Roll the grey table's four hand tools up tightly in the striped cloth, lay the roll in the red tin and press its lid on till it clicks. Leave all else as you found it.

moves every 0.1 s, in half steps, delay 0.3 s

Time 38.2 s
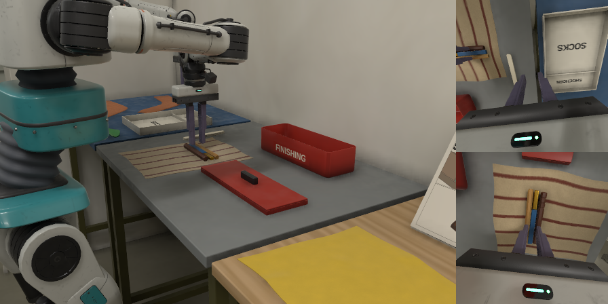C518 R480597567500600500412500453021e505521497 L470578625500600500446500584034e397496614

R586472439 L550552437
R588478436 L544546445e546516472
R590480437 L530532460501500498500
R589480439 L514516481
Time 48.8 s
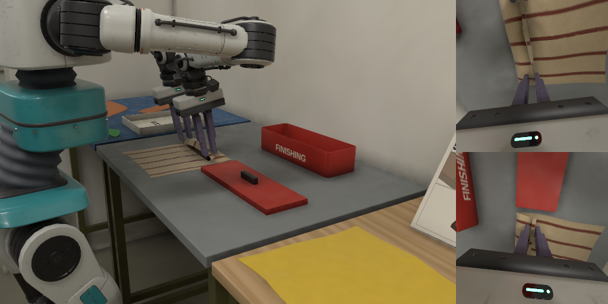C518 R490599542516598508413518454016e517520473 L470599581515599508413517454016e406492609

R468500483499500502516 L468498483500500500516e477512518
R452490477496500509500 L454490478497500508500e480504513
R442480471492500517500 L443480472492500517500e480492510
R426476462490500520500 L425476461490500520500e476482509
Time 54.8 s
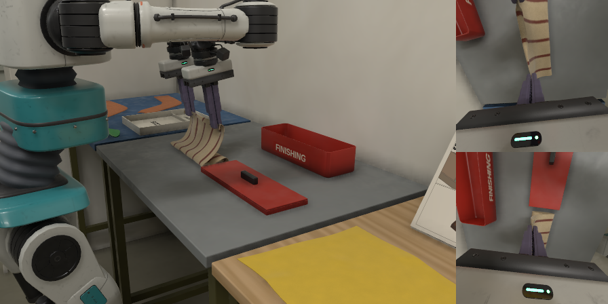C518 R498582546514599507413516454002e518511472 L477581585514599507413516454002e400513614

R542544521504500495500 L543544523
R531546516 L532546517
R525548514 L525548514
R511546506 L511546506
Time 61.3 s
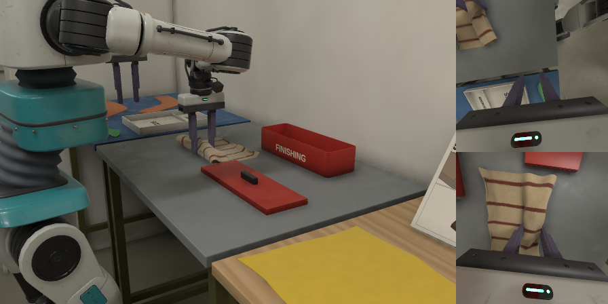C518 R484605564500600500412500453044e506526493 L424573597500600500412500453040e353509620

hold
R498494499
R501482498
R502462501
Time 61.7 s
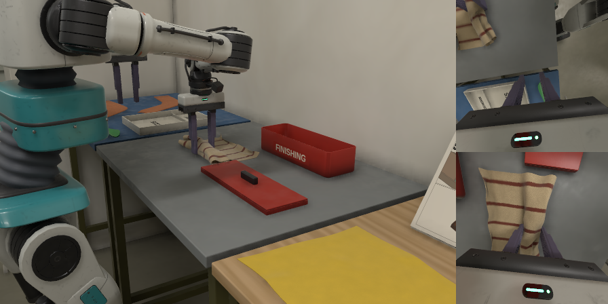C518 R484605564500600500412500453044e506526493 L424573597500600500412500453040e353509620

R500444500
R500430500
R503422500
R506422495500500500500
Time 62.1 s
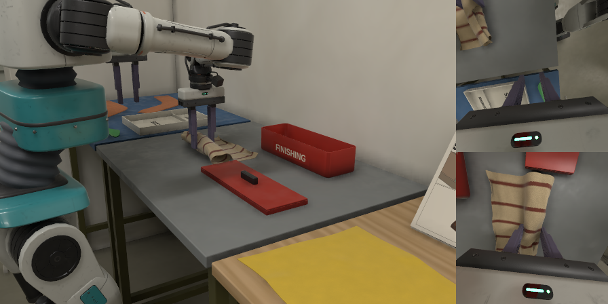C518 R484599564500600500412500453044e507524493 L424573597500600500412500453040e353509620

R516424489501500498500
R534436475502500494500
R555450461503498492500
R570470450504498491500
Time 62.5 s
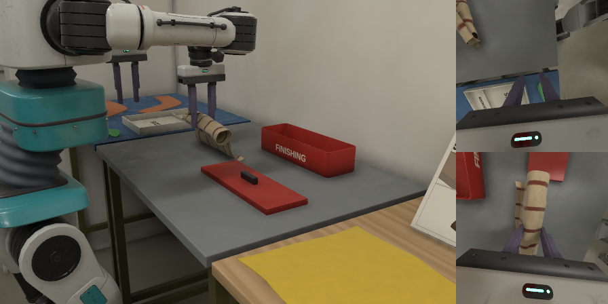C518 R485583563500600500412500453044e509516492 L424573597500600500412500453040e353509620

R578488443506498489500
R581496443506498489500
R581500443506498489500
R579500445504498488500
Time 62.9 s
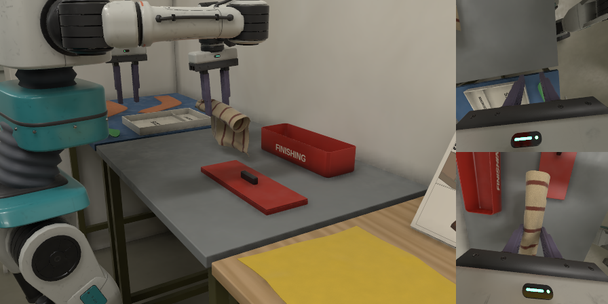C518 R498574554507600504413508452044e514510482 L424573597500600500412500453040e352509620

R579500445504498488500
R581500443506498489500
R575504444506500489500
R556516459503500492500
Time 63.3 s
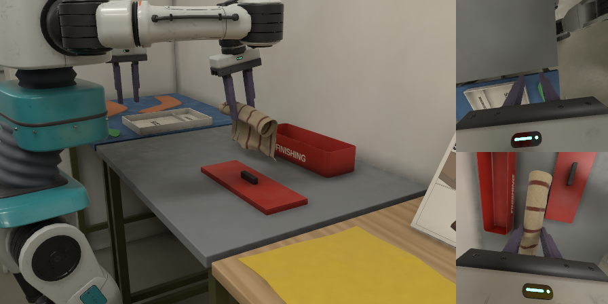C518 R516573542515598509415517451044e520509464 L424573597500600500412500453040e352509620

R534526475501500496500e499504474
R516520489
R504504498501500498500
hold
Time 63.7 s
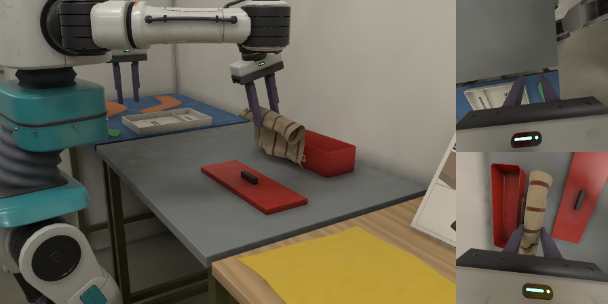C518 R531576532521597513416524451044e521511449 L424573597500600500412500453040e352509620

hold
hold
hold
hold
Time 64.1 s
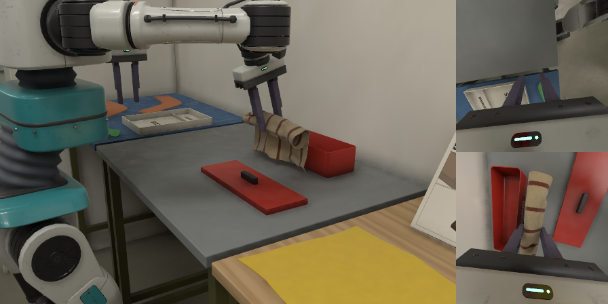C518 R532578531522597513417526451044e521511448 L424573597500600500412500453040e353509620

hold
hold
hold
hold
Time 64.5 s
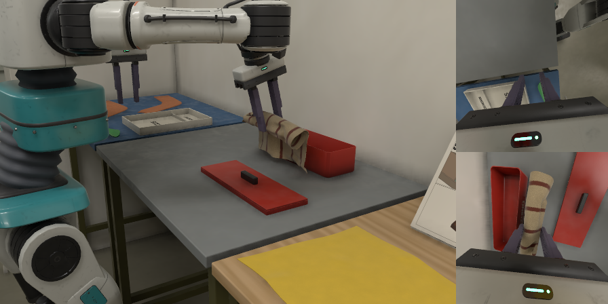C518 R532578531522597513417526451044e521511448 L424573597500600500412500453040e353509620

hold
hold
hold
hold
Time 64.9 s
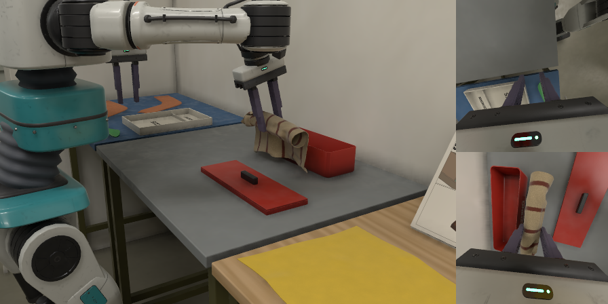C518 R532578531522597513417525451044e521511448 L424573597500600500412500453040e353509620

hold
hold
hold
hold
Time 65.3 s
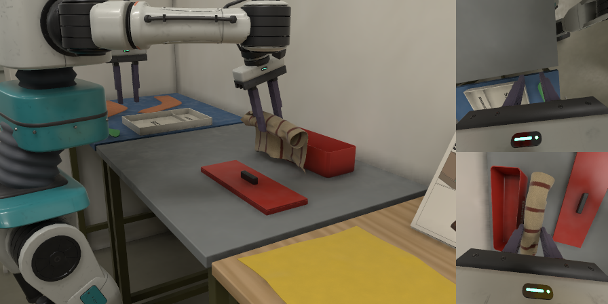C518 R532578531522597513417526451044e521511448 L424573597500600500412500453040e353509620

hold
hold
hold
hold
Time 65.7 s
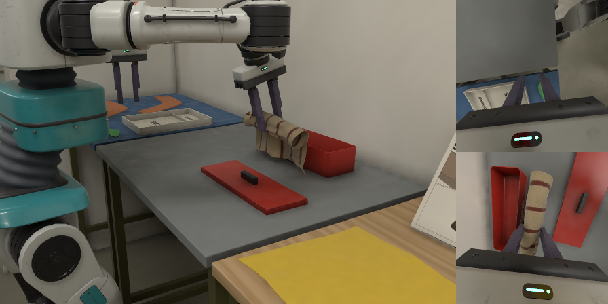C518 R532578531522597513417526451044e521511448 L424573597500600500412500453040e353509620

hold
hold
hold
hold
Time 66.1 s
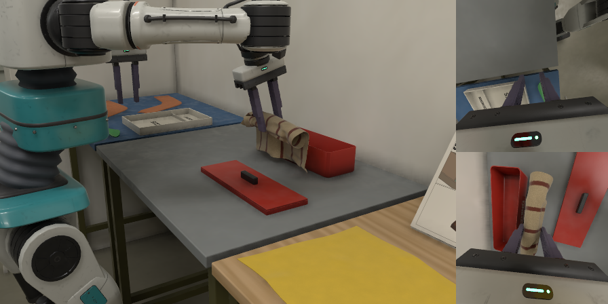C518 R532578531522597513416526451044e521511448 L424573597500600500412500453040e353509620

hold
hold
hold
hold
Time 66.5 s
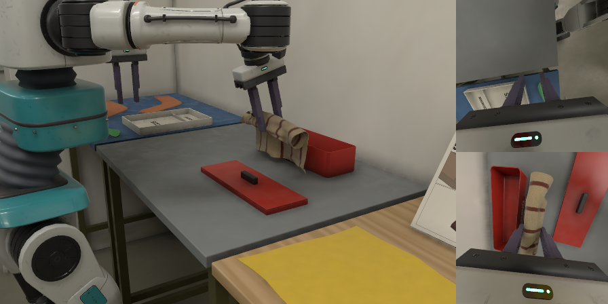C518 R532578531522597513417525451044e521511448 L424573597500600500412500453040e353509620

hold
hold
hold
hold
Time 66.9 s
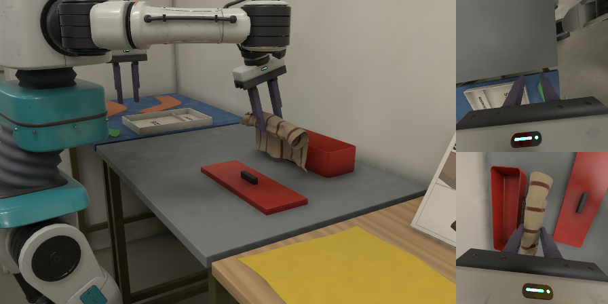C518 R532578531522597513417526451044e521511448 L424573597500600500412500453040e353509620

hold
hold
hold
hold
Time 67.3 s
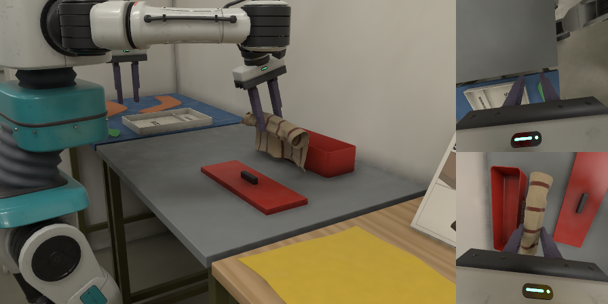C518 R532578531522597513417526451044e521511448 L424573597500600500412500453040e353509620

hold
hold
hold
hold
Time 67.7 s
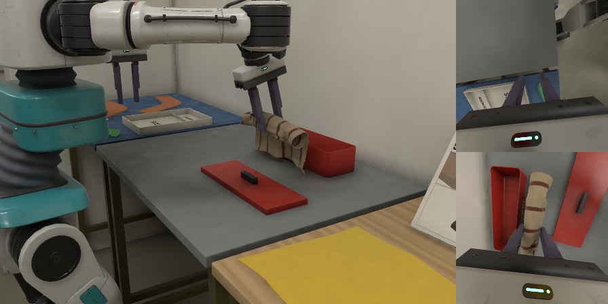C518 R532578531522597513417526451044e521511448 L424573597500600500412500453040e353509620

hold
hold
hold
hold
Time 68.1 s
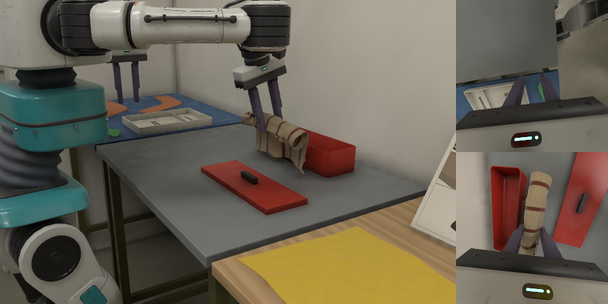C518 R532578531522597513416525451044e521511448 L424573597500600500412500453040e353509620

hold
hold
hold
hold
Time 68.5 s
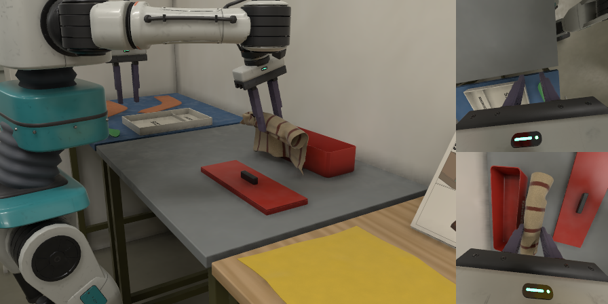C518 R532578531522597513417526451044e521511448 L424573597500600500412500453040e353509620

hold
hold
hold
hold
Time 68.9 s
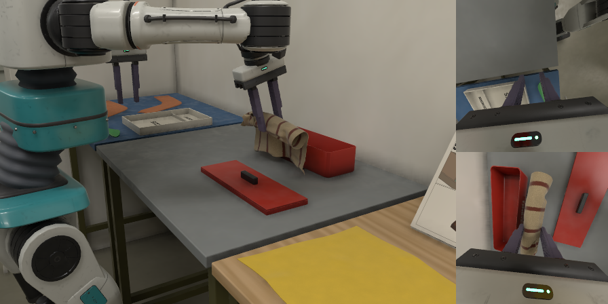C518 R532578531522597513417526451044e521511448 L424573597500600500412500453040e353509620

hold
hold
hold
hold
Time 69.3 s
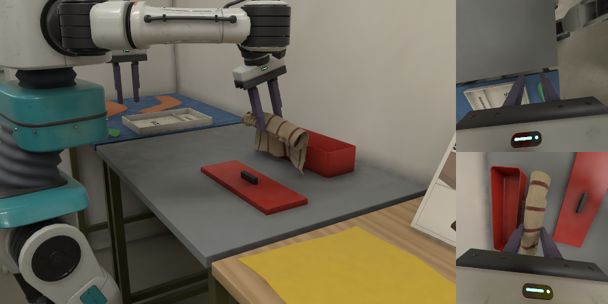C518 R532578531522597513417526451044e521511448 L424573597500600500412500453040e353509620

hold
hold
hold
hold
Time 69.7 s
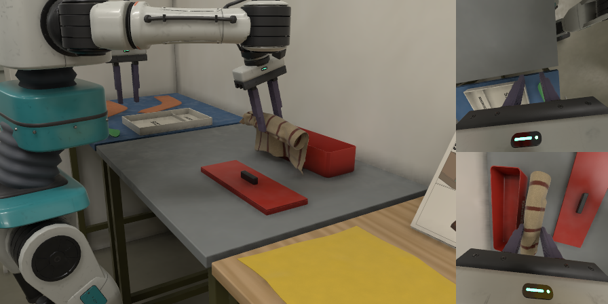C518 R532578531522597513417526451044e521511448 L424573597500600500412500453040e353509620

hold
hold
hold
hold
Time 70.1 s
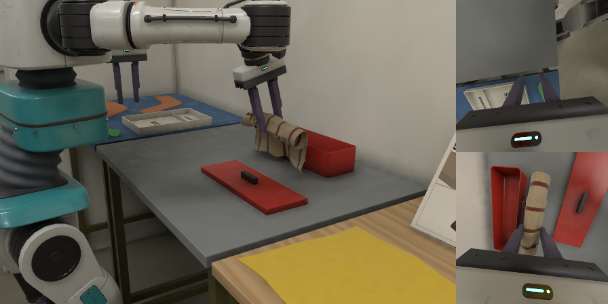C518 R532578531522597513417526451044e521511448 L424573597500600500412500453040e353509620

hold
hold
hold
hold
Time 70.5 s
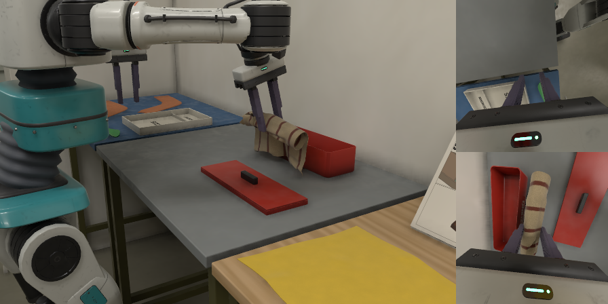C518 R532578531522597513417526451044e521511448 L424573597500600500412500453040e353509620

hold
hold
hold
hold
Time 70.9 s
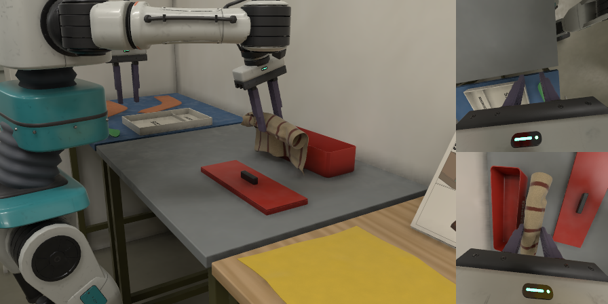C518 R532578531522597513416525451044e521511448 L424573597500600500412500453040e353509620

hold
hold
hold
hold
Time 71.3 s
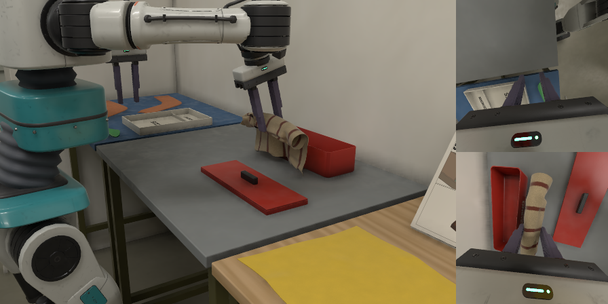C518 R532578531522597513416525451044e521511448 L424573597500600500412500453040e353509620

R520500510498500503500
R539500522495500506500
R552500531496500509500
R558498533496500509500
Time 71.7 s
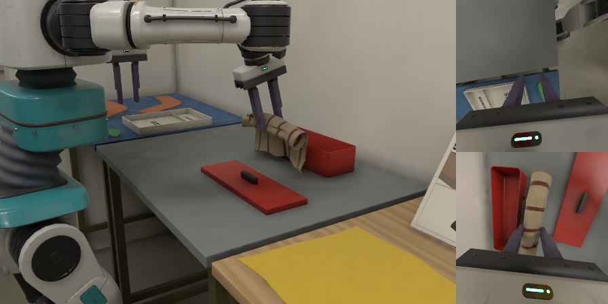C518 R532578532522597513416525451044e521511448 L424573597500600500412500453040e353509620

R562500534496500509500
R561504536494500508500
R553520530
R542536524500500500500
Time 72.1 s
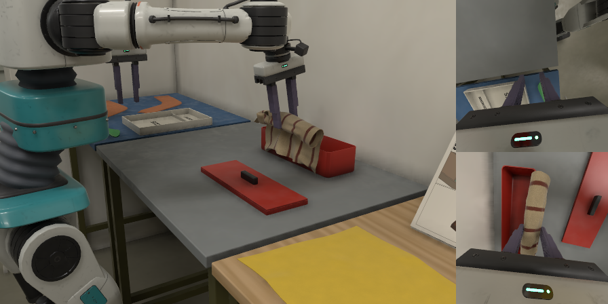C518 R544578539514599508415516450044e520511457 L424573597500600500412500453040e353509620

R532548517
R522552511
R512552507
R508548503
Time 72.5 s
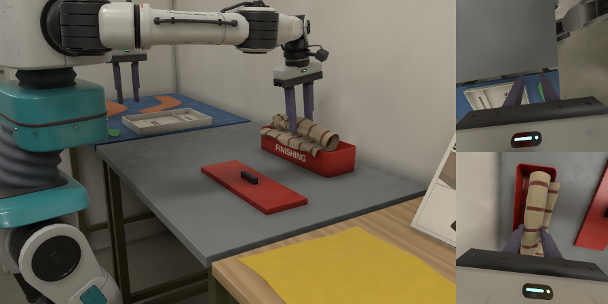C518 R555585545510599506414511450044e517514473 L424573597500600500412500453040e353509620

R506542502
R503534502
R503528502
R503528502500500500510
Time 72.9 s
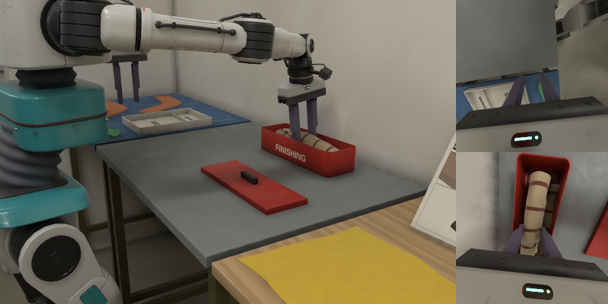C518 R557595546510599506414512450044e516519475 L424573597500600500412500453040e353509620

R502516501500500500507
hold
hold
hold
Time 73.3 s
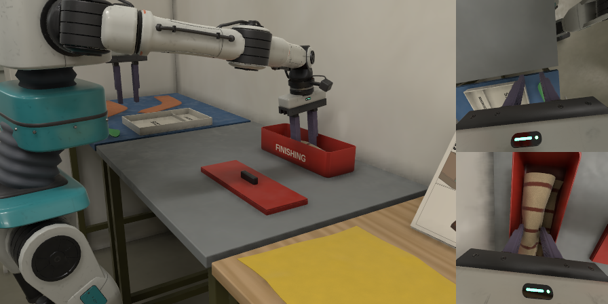C518 R558602547510599506414512450044e515522478 L424573597500600500412500453040e353509620

hold
hold
hold
hold
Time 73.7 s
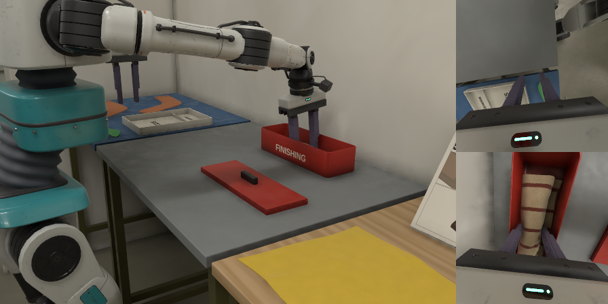C518 R558602547510599506414512450051e515522478 L424573597500600500412500453040e353509620

hold
R498484499
R495468496
R494458495
R492454497
R495444496
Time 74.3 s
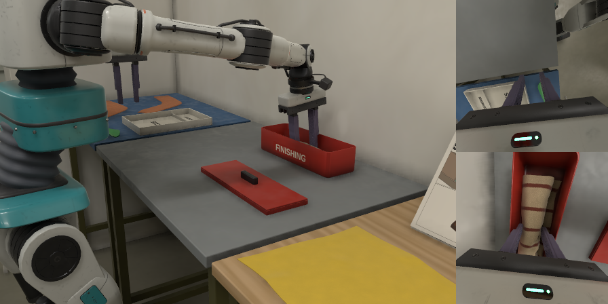C518 R558599546511599506414512450051e515522477 L424573597500600500412500453040e353509620

R492440497
R484448485
R472462471499500502494
R451478448496500505500
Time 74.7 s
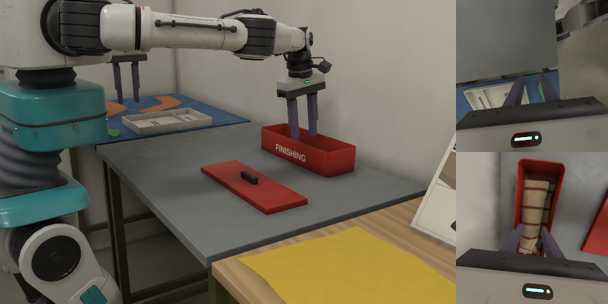C518 R556588546511599506414513450051e517517474 L424573597500600500412500453040e353509620

R431494425495500506500
R421500413497500508494
R417500410497500508500
R417502410496502509497e495492411
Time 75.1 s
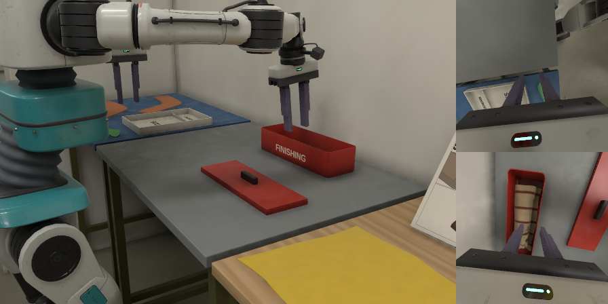C518 R548581537509599505414511450045e520512464 L424573597500600500412500453040e353509620

R418502413496502509500 Le498492499
R418500413494500508500
R421504415494500508500
R439522434497500508500
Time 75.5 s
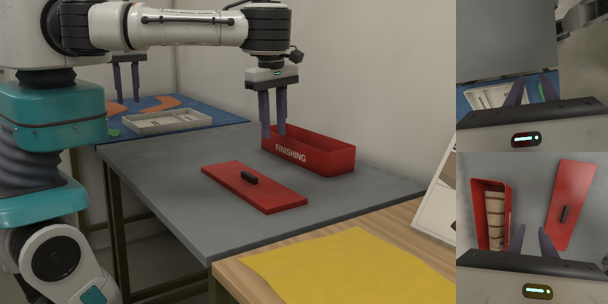C518 R530581517505600503413506450036e520512442 L424573597500600500412500453040e352509620

R460538457498500506500
R480548477496500505500
R495546494
R500528500
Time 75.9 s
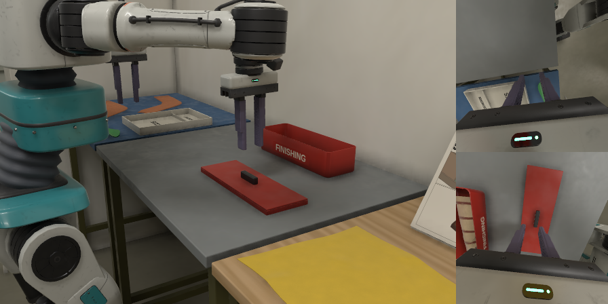C518 R516584501502600501413502450036e517512426 L424573597500600500412500453040e352508620

R500510500
hold
hold
R500514503
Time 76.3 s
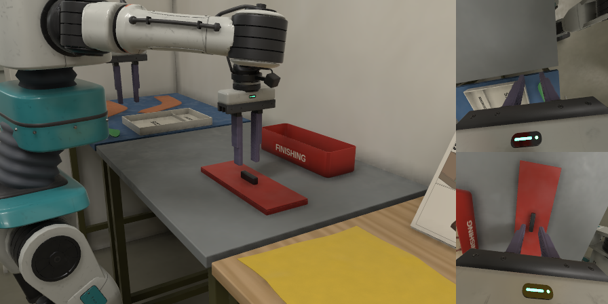C518 R515591499500600500413500450036e516515425 L424573597500600500412500453040e352508620

R502530504
R502536501
R502536501
R502532501
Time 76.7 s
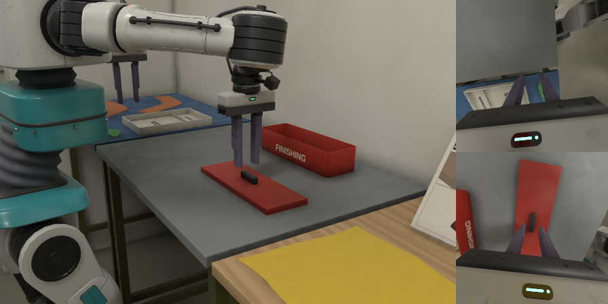C518 R514594499500600500413500450036e516515425 L424573597500600500412500453040e352508620

R500528500
R500516500
R500506500
hold
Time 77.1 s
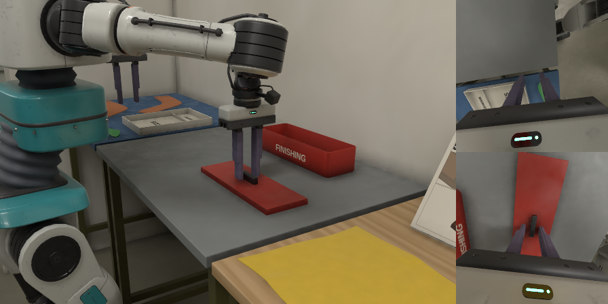C518 R515601499500600499413499450036e516518426 L424573597500600500412500453040e352508620

R500502500500502500464
hold
R500502500500500500500
hold
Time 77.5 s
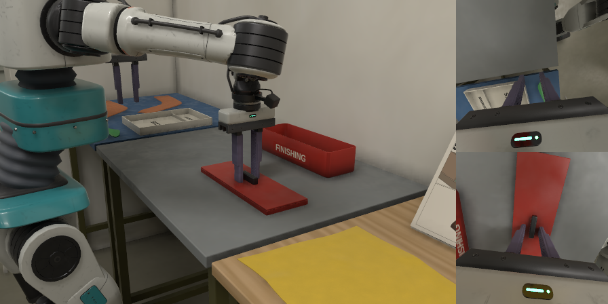C518 R515602500500600500413500450036e516519426 L424573597500600500412500453040e352508620

hold
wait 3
R500478497
R500448500
R504418508
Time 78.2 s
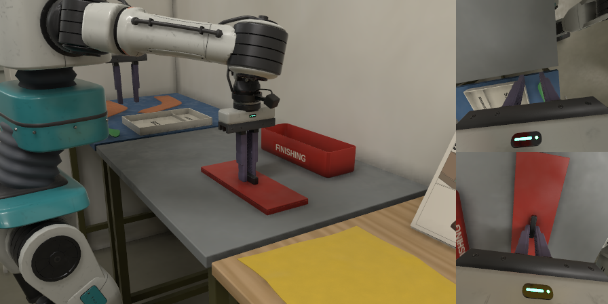C518 R515602500500600500413500451013e516519426 L424573597500600500412500453040e352508620

R511404516e507462508
R526420542
R543448573
R553474590500498500500
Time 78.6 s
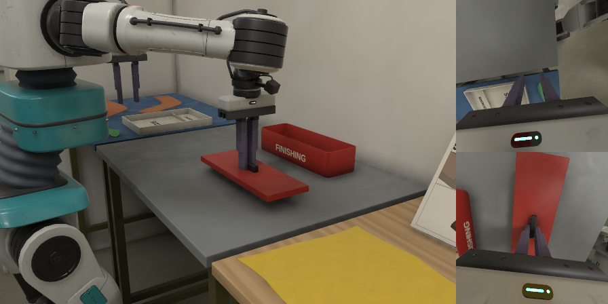C518 R515592500500600500413500451013e516516425 L424573597500600500412500453040e352508620

R557490593
R557496593
R556498592
R546500575
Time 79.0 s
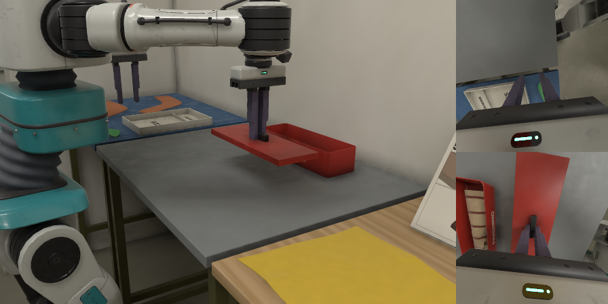C518 R523579514499600499413499450013e520511439 L424573597500600500412500453040e353509620

R533500552
R518500526
R507500508
hold
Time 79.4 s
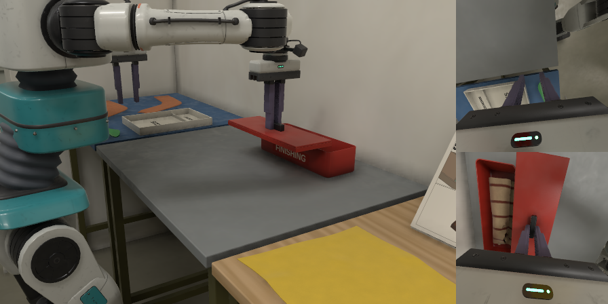C518 R534579533499600499414499450013e520511460 L424573597500600500412500453040e353509620

hold
hold
hold
hold
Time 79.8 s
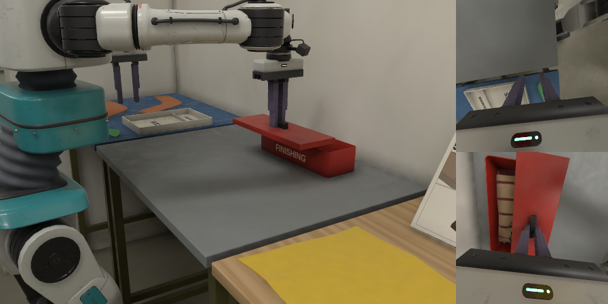C518 R536579537500600500414500450013e520511463 L424573597500600500412500453040e353509620

hold
R518500509 Le500488500
R536500519
R548502529
R558502533
R561498536
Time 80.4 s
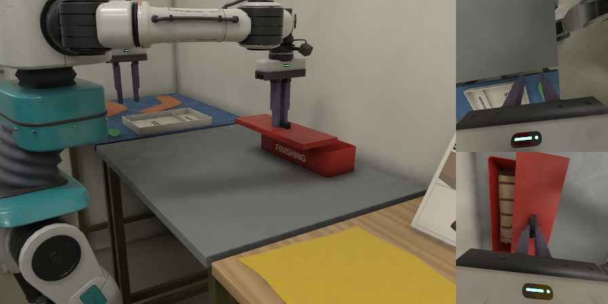C518 R539578538500600500414500450013e520511464 L424573597500600500412500453040e352508620

R558500533
R539510522
R522518511
R509514504
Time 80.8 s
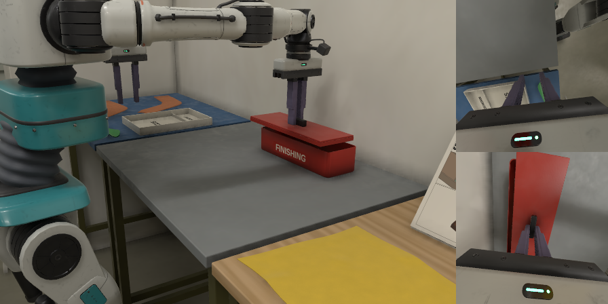C518 R551579545499600500414499450013e516511478 L424573597500600500412500453040e352507620

hold
hold
hold
hold
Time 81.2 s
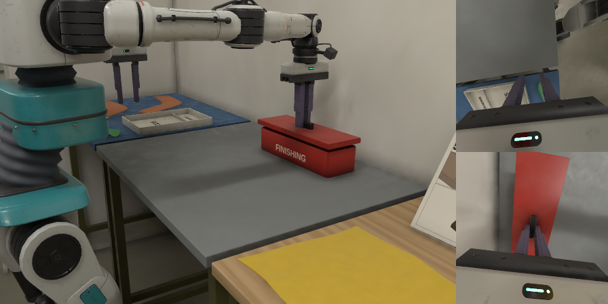C518 R555582548500600500414500450013e512512486 L424573597500600500412500453040e352507620

hold
R500498500
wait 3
R500502500
R499508502
R499510502
R500510500
R500510500
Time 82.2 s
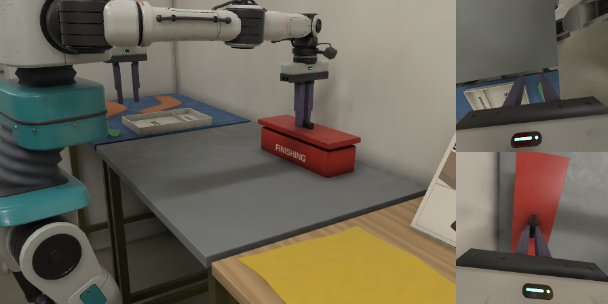C518 R555582548500600500414500450013e512512486 L424573597500600500412500453040e352507620

R500510500
R500508500
R500510500
R500510500
